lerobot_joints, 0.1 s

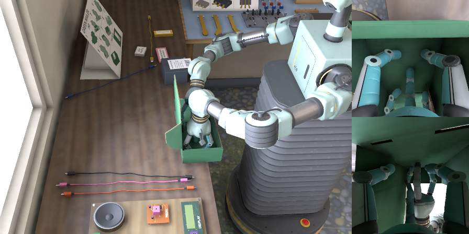R joints 58 27 -68 98 -116 55 87, 521 69 851, 17 80 -58, -78 47 42, 71, tips 0 -43 147, 38 22 147, -38 22 147. L joints 93 32 -108 97 -115 86 71, 510 157 818, 1 0 -100, 85 52 0, 45, tips 0 33 148, 25 -15 147, -26 -15 147. Torso joints 305. Base. Camera 692 1113 1892, -7 -72 -69, -100 7 3
{"right_j1.pos": 58.0, "right_j2.pos": 26.6, "right_j3.pos": -68.2, "right_j4.pos": 98.1, "right_j5.pos": -115.9, "right_j6.pos": 54.6, "right_j7.pos": 86.9, "right_grip.pos": 50, "right_thumb_x.pos": 0.0, "right_thumb_y.pos": -42.9, "right_thumb_z.pos": 146.7, "right_index_x.pos": 38.3, "right_index_y.pos": 22.0, "right_index_z.pos": 146.6, "right_middle_x.pos": -38.0, "right_middle_y.pos": 21.8, "right_middle_z.pos": 147.1, "left_j1.pos": 92.9, "left_j2.pos": 31.9, "left_j3.pos": -108.3, "left_j4.pos": 96.9, "left_j5.pos": -115.1, "left_j6.pos": 86.5, "left_j7.pos": 71.1, "left_grip.pos": 32, "left_thumb_x.pos": 0.0, "left_thumb_y.pos": 32.7, "left_thumb_z.pos": 147.8, "left_index_x.pos": 25.3, "left_index_y.pos": -15.0, "left_index_z.pos": 147.1, "left_middle_x.pos": -25.7, "left_middle_y.pos": -15.5, "left_middle_z.pos": 147.3, "t1.pos": 304.8, "forward.pos": 0.0, "left.pos": 0.0, "turn_left.pos": 0.0}

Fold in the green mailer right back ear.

{"right_j1.pos": 58.8, "right_j2.pos": 31.0, "right_j3.pos": -67.9, "right_j4.pos": 96.5, "right_j5.pos": -100.8, "right_j6.pos": 59.5, "right_j7.pos": 66.3, "right_grip.pos": 51, "right_thumb_x.pos": 0.0, "right_thumb_y.pos": -43.4, "right_thumb_z.pos": 146.7, "right_index_x.pos": 37.6, "right_index_y.pos": 21.7, "right_index_z.pos": 146.7, "right_middle_x.pos": -38.0, "right_middle_y.pos": 22.0, "right_middle_z.pos": 147.0, "left_j1.pos": 91.7, "left_j2.pos": 31.8, "left_j3.pos": -108.8, "left_j4.pos": 96.5, "left_j5.pos": -115.7, "left_j6.pos": 85.7, "left_j7.pos": 71.5, "left_grip.pos": 38, "left_thumb_x.pos": 0.0, "left_thumb_y.pos": 34.3, "left_thumb_z.pos": 147.8, "left_index_x.pos": 31.0, "left_index_y.pos": -18.4, "left_index_z.pos": 149.5, "left_middle_x.pos": -30.6, "left_middle_y.pos": -17.4, "left_middle_z.pos": 149.3, "t1.pos": 304.4, "forward.pos": -0.1, "left.pos": 0.0, "turn_left.pos": 0.0}
